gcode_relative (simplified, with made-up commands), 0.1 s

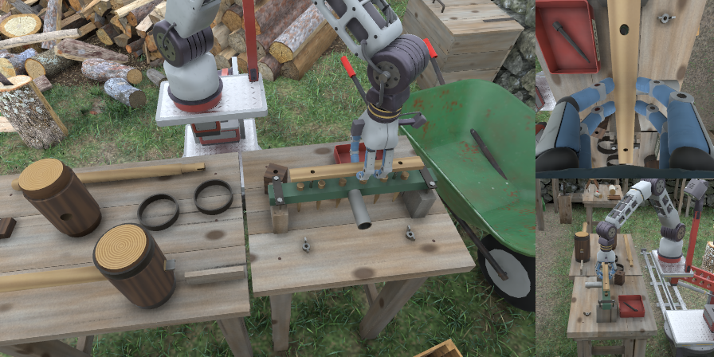R 733 403 174, 0 -1 -100, 100 1 0, 24, tips 19 -19 146, 18 21 146, -18 20 146, -18 -20 146. Base. Camera 1194 147 739, -63 5 -78, 11 99 -3

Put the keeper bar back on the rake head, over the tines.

G91 G1 X0.0 Y0.0 Z-1.9 A0.0 B0.0 C0.0 S8.9
